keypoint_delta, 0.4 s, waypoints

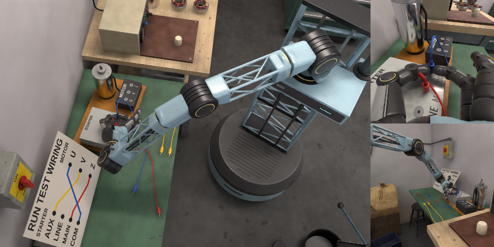R -208 1586 805, 1 35 94, 100 0 -1, 6, tips 0 -17 159, 30 94 177, 0 12 161, -30 94 176. Base. Camera 1690, 6 90 44, 100 -6 0

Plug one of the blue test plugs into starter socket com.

R500503500506501501494501501t500510494i500500500m500485491r500500501 B500500500
